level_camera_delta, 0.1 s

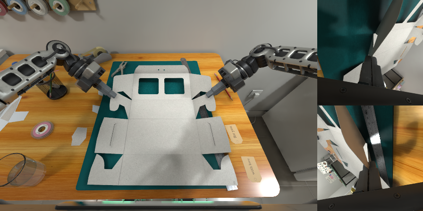R 201 407 343, -71 64 -29, 66 75 5, 1. L -177 398 333, 68 69 -25, 71 -70 -2, 0. Base. Head 0 54. Camera 1214, 0 81 58, 100 0 0

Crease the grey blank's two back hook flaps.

R497497500499501499523 L501500500500501500501 B500500500
